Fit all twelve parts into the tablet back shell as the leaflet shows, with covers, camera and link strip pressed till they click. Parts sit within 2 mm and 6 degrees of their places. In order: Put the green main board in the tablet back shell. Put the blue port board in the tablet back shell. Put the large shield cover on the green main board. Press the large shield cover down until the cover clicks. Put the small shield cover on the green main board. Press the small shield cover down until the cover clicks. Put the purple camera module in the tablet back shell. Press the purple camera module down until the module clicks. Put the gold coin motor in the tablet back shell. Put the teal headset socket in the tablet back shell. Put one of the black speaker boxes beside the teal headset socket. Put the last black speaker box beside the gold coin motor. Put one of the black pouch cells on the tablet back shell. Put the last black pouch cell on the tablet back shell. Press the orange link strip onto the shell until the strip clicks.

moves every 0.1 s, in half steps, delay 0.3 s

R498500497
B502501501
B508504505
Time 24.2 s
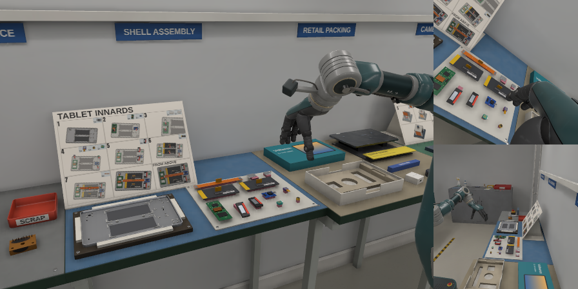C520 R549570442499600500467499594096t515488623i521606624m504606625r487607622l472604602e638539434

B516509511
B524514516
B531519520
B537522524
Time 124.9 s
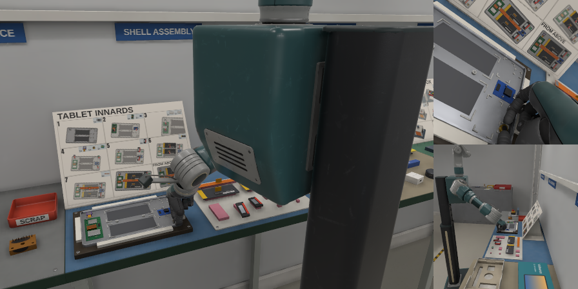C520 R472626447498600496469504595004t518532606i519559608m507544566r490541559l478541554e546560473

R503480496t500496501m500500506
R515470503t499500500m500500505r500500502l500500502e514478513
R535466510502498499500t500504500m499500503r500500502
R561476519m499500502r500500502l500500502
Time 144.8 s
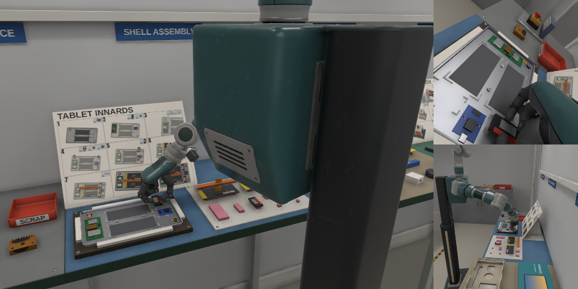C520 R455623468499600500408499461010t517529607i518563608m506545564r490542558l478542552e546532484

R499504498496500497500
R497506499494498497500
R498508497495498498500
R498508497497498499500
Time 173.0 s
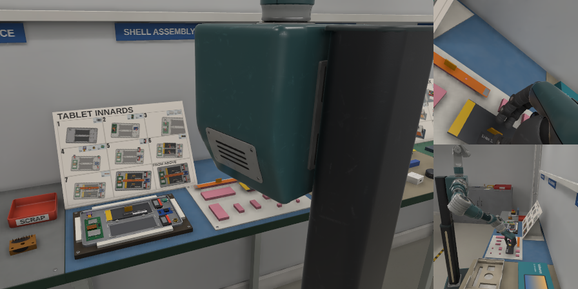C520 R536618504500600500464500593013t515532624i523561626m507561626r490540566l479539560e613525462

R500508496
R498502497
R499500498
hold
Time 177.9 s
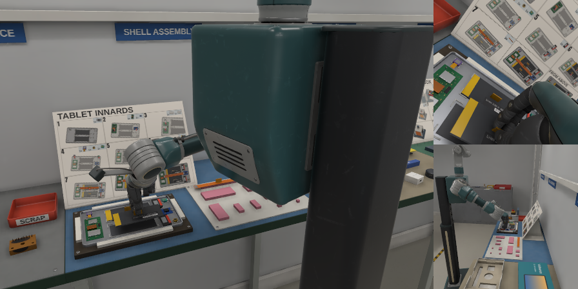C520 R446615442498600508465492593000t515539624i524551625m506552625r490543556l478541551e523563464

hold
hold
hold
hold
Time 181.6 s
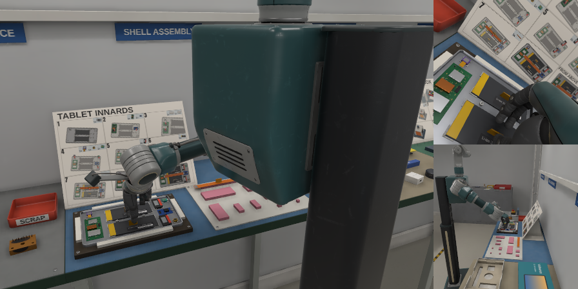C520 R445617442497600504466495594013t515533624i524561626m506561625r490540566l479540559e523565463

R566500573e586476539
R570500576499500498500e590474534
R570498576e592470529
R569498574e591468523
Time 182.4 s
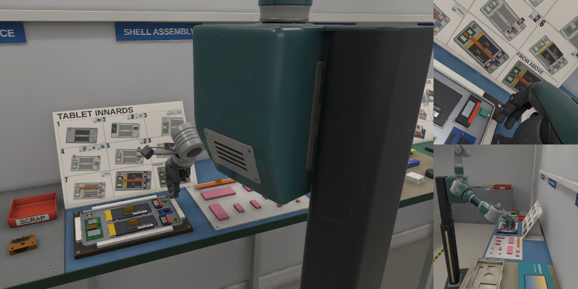C520 R471615471498600503465497594013t515533624i524561626m506561625r490540566l479540559e554554477

R568498577
R566498573
R563500568
R554500559e548470491
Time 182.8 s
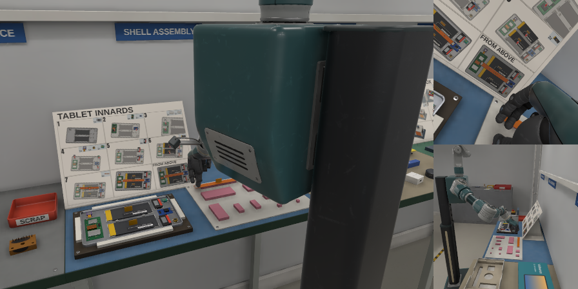C520 R486615488499600501466499594013t515533624i524561626m506561625r490540566l479540559e572546479

R544504546499500498500
R529508532
R515514515
R505512502
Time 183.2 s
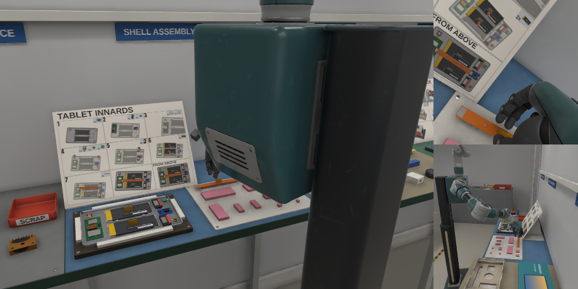C520 R499615503499600501466499594013t515533624i524561626m506561625r490540566l479540559e586540477

R501506497
hold
hold
hold
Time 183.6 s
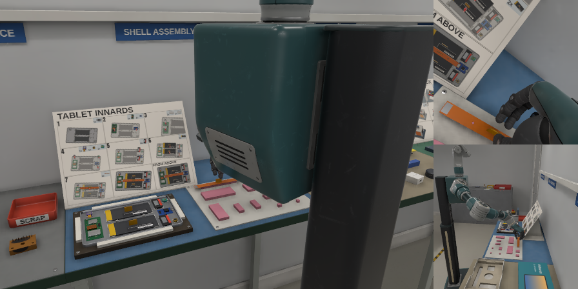C520 R502617506500600500466500594013t515533624i524561626m506561625r490540566l479540559e588539476

hold
R499504498
R499508498
R499514498
R501516497503498501500
R501514497
R501510497500500500500
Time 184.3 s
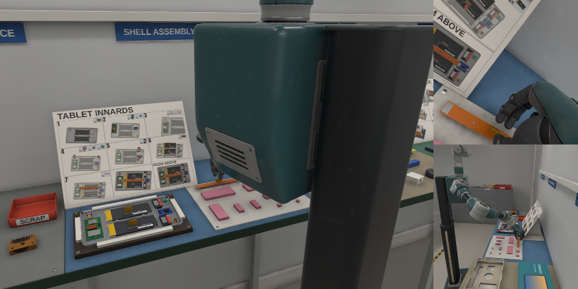C520 R502619506500600500466500594013t515533624i524561626m506561625r490540566l479540559e588539476

hold
hold
hold
hold
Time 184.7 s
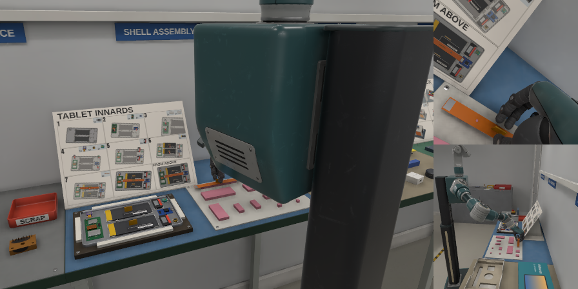C520 R502622506500600501465499594013t515533624i524561626m506561625r490540566l479540559e587541476

hold
Rt500505500i500494500m500496500
hold
Rt500505500i500494500m500495500
Rt500505500i500494499m500495500
Rt500504500m500495500
Rt500502500i500498500m500498500
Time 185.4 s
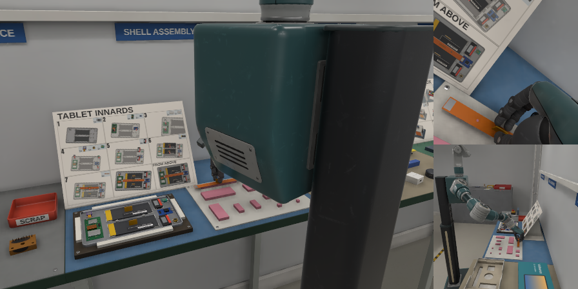C520 R502622506500600501465499594004t515537624i524556626m506557625r490540566l479540559e587541476

Rt501505498i499498499m500499499
Rt501509496i498496498m500498498r500500497l500500498
Rt501512495i498495497m500496497
Rr500500497l500500497
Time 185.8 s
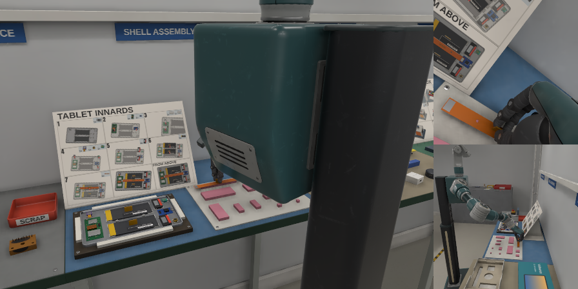C520 R502622506500600501465499594000t515539625i524553626m506554626r490540566l479540559e587541476

Rt501510497i499494498m500495498r500500497
Rr500500497l501501498
Rr500500497l501501498
hold
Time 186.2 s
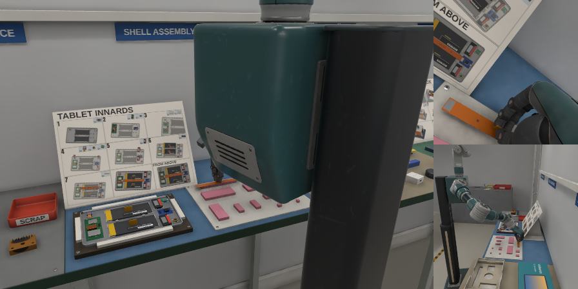C520 R502622506500600501465499594000t515541624i523553625m506554625r490540563l479540556e587541476

Rr500501497l500500498
R498494497
R498486497l500500498
R497474495
R491464489t502510496r499501499l500501499
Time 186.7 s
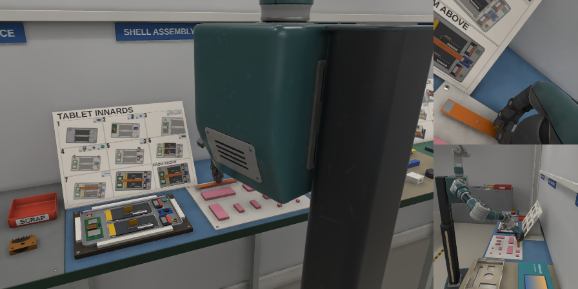C520 R502622506500600501465499594000t515540624i524552625m507554625r491540559l479541554e587541475

R476464474
R454476455503500501500e466506512
R436488439503502501500r500501499
R427496431
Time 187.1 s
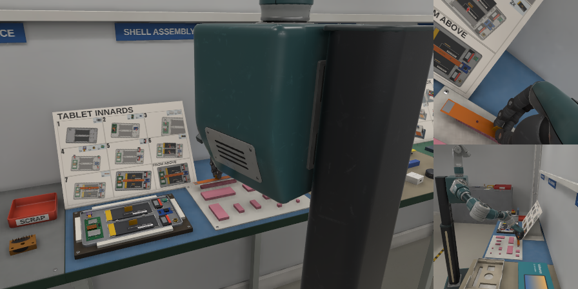C520 R501617505500600501465499594000t515540624i524552625m507554625r490541557l479541552e588539476

R422500427503502501500
R422500427e416534506
R424498426e414530502
R424498426503500501500e410532495
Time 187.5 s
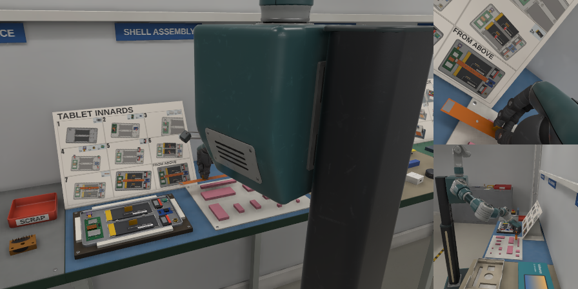C520 R489614494499600502466498594000t515540624i524552625m507554625r490542556l478542551e577543478

R424502426503502501500e409534489
R422500427503502501500e405532482
R422498427e407530477
R424498426503500501500e405526470
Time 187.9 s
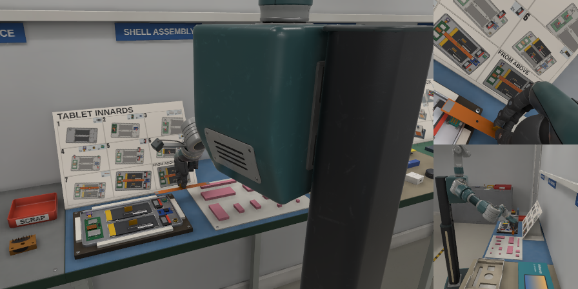C520 R472614478498600504467496594000t515540624i524552625m507554625r490542556l478542551e559551479

R426500429503502501500e408522467
R431500433503502501500e415518463
R440502442503500501500e429516464
R453508453503500501500e447514468
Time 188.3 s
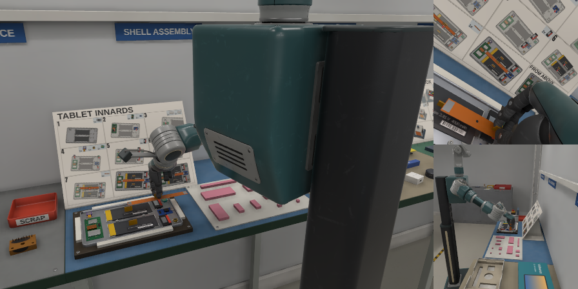C520 R455614463498600505468495595000t515540624i524552625m507554625r490542556l478542551e538557474

R471516468e466512476
R487518485
R497514495
R501506497
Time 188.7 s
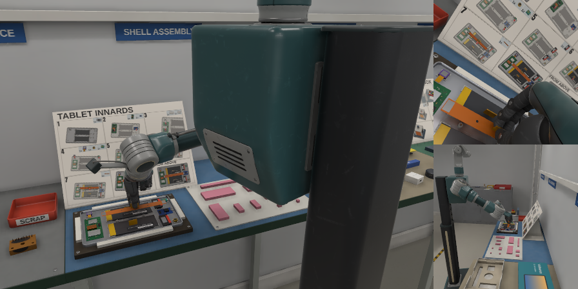C520 R442615451498600507469493595000t515540624i524552625m507554625r490542556l478542551e523561466

hold
R499500498
hold
Ri499496499m499495497r500501499l500500499
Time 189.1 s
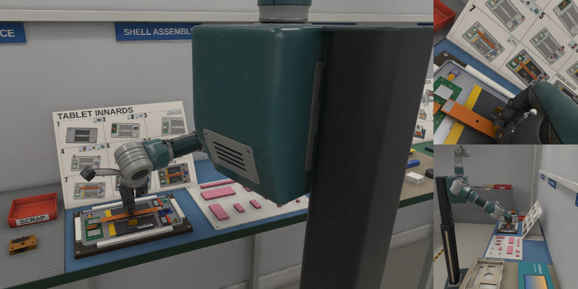C520 R440618449498600507469493595000t515540624i524552625m507554625r490542556l478542551e521562464

hold
hold
hold
hold
R501502497500496504500i498495498
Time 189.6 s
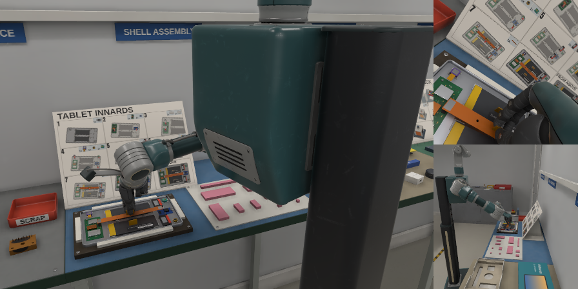C520 R440618449498600507469493595000t515540624i524553626m506553624r490543556l478542551e521562464

R502504499499492507500
R503508498500492509500
R501508497502494508500
R501508497500496504500
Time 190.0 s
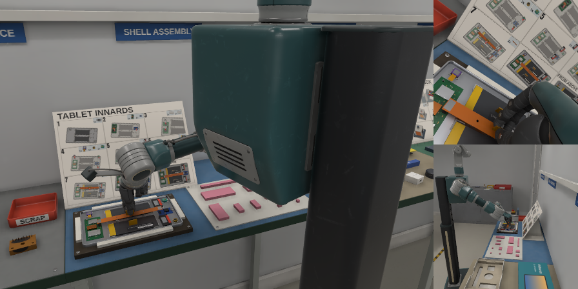C520 R440618449495600507467492594000t515540624i524552626m506553624r490543555l478542550e521562464

R499508498
hold
hold
hold
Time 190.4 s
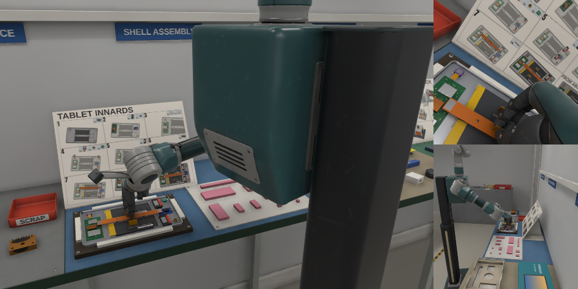C520 R440620449491599507464490593000t515540624i523553626m506553624r490543555l478542550e525563465

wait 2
R501504497
R501508497
R501512497
R501516497
R501518497t501509497i499494498m500497499
R501522497
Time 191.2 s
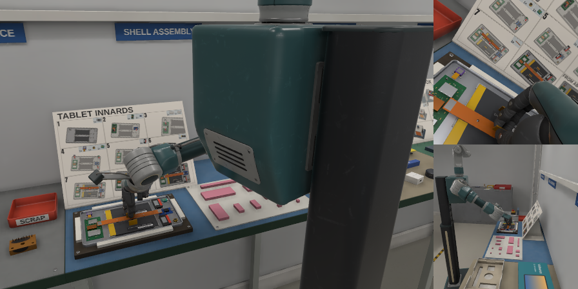C520 R440621449491599507464490593000t515540624i523552626m506553624r490543555l478542550e525564465

R501526497
R501526497501500497500
hold
hold
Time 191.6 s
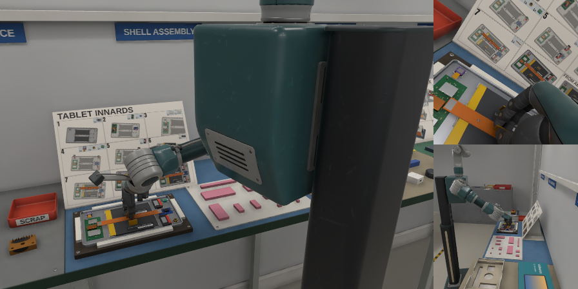C520 R440621449490599507464490593000t515541623i524552626m506553624r490543555l478542550e525564465

R502518499
R502510499
R502504499
R501498497e497492504
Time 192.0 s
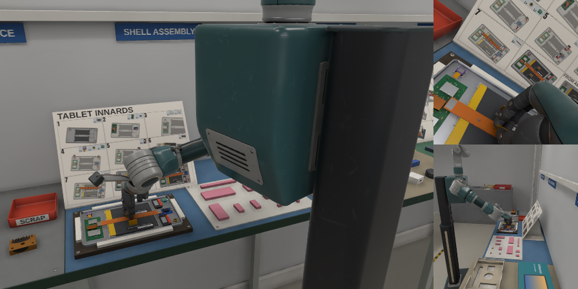C520 R440621449490599507464489593000t515541623i524553626m506554624r490543555l478542550e525564464

R501496497
Rt501510497
hold
hold
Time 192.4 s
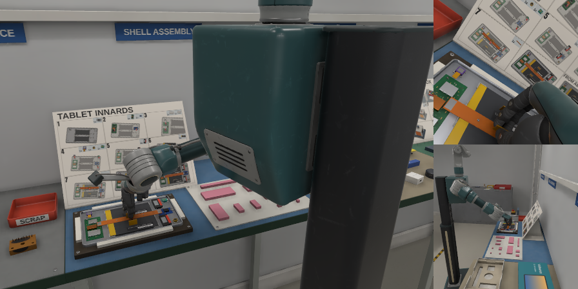C520 R440621449491599507464490593000t515541623i524553626m507554625r490543555l478542550e524564465

Rt501505498i499497499m500498499
Rt500499500i500499500m500499500
Rt500499500i500501500m500501500
Rt500498500i500501500m500502500
Rt500498500i500502500m500502500
Rt500497500i500503500m500503500
Rt500496500i500507499m500504500r500499504l500499503
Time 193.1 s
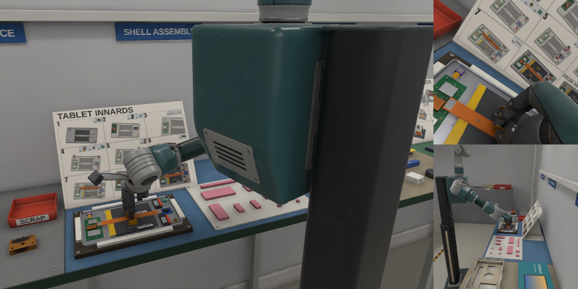C520 R440621449491599507464490593000t515539624i524554626m507555625r490543555l478542550e524563465

Rt500496500i500505499m500504500
Rr500498506l501498506
Rr500499504l501499503
R501494497r500500504
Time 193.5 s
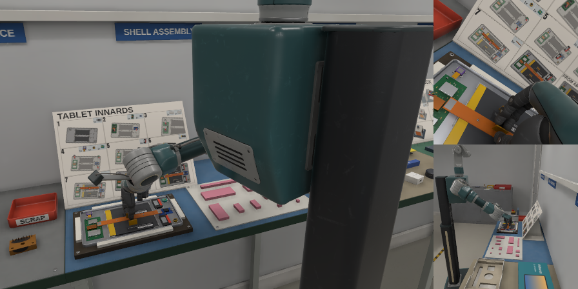C520 R440621449491599507464490593008t515535624i524559626m507559625r490542558l478541552e524563465

R501484497r500500502l500500502
R499470498r500500502l500500503
R502454499r500500502l500500502
R516444505l500500502
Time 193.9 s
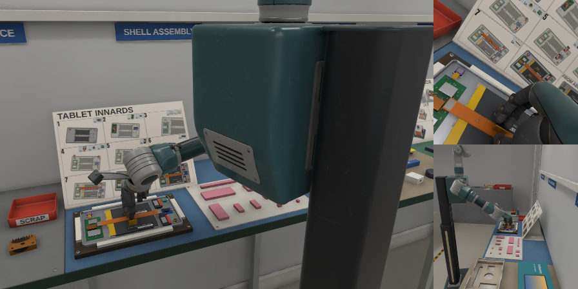C520 R440620449491599507464490593012t515534624i524561625m507561625r490541563l479539556e524563465

R540442514499500498500r500499501e529470532
R565454526498500497500
R583474534498498497500
R595490539497498495500l501500500e596480533
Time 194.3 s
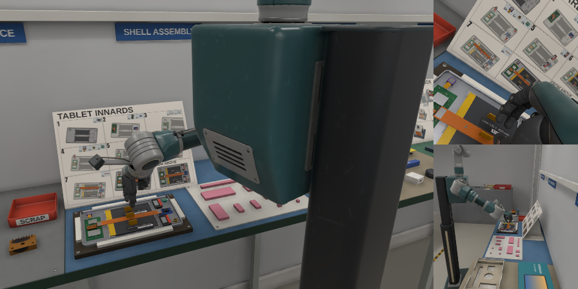C520 R443610450491599507464490593012t515534624i524561625m507561625r490541565l478539559e526560468

R599496538e602472530
R597494538498500497500
R597494538497500495500
R597494538497498495500
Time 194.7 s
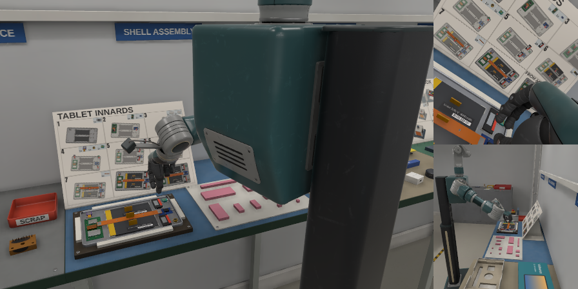C520 R461605458494600505463493593012t515534624i524561625m507561625r490540566l479539560e542555476

R598496539497498495500e615458500
R595496539497500495500e611452493
R587494536498500497500e604454485
R576496529498500497500e590458481
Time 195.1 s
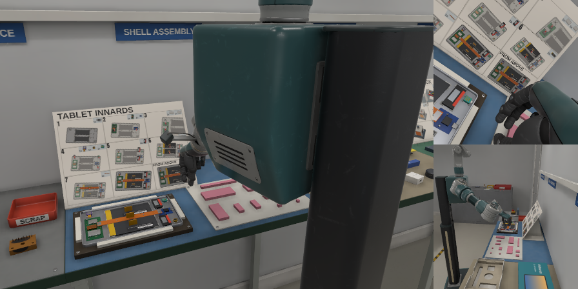C520 R483604467496600503462495592012t515534624i524561625m507561625r490540566l479539560e565549479

R561496523
R545496519499500498500
R531498510499498498500
R516498505
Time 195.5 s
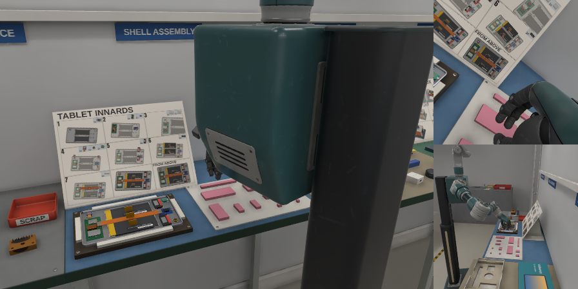C520 R501603475499600502462498592012t515534624i524561625m507561625r490540566l479539560e587539476

R507500501
hold
hold
hold
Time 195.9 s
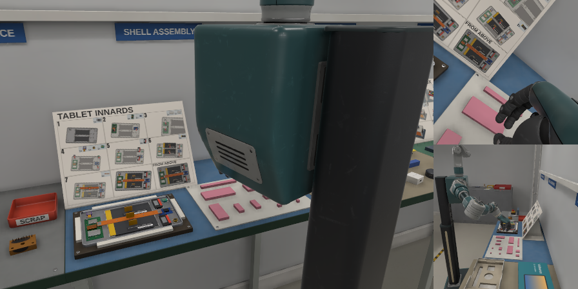C520 R507602477500600501461499592012t515534624i524561625m507561625r490540566l479539560e595535473

hold
hold
hold
hold
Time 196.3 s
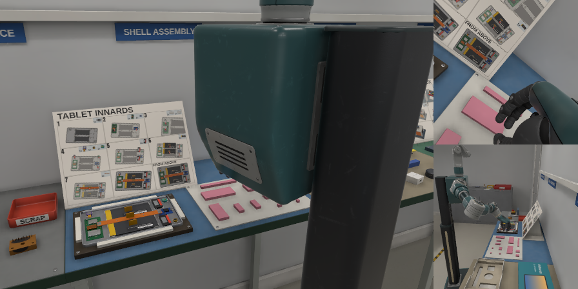C520 R507603477500600501461499592012t515534624i524561625m507561625r490540566l479539560e596535473

hold
hold
hold
hold
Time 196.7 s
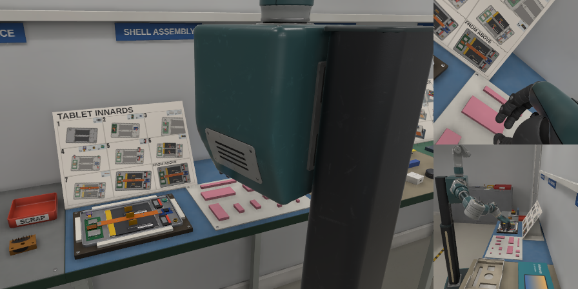C520 R507603477500600501461499592012t515534624i524561625m507561625r490540566l479539560e596535473

done
